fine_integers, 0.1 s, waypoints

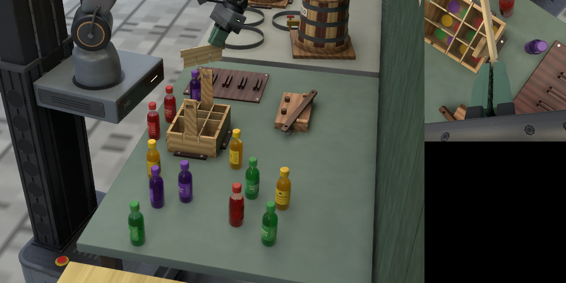R 390 131 249, -33 -39 -86, -77 64 1, 2. Base. Camera 1018 -1358 993, -33 76 -56, 92 39 -1
38953,13117,24864,11276,-23863,2974,219,0,0,0

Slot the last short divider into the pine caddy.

40488,8603,24945,9270,-24486,2576,20,2,0,-1
